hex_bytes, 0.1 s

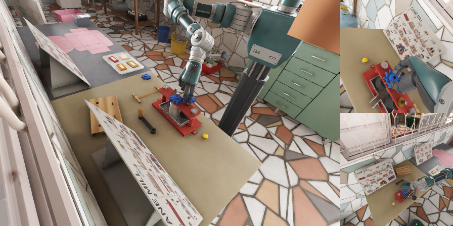R 134 434 553, 0 100 0, -36 0 -93, 20, tips 16 29 124, 23 65 125, 6 64 125, -10 42 56, -22 41 51. Base. Camera 592, 8 71 70, 99 -11 0

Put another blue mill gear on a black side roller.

8047FC846800800800F22800800800800800800800800800800800800800800800800800800
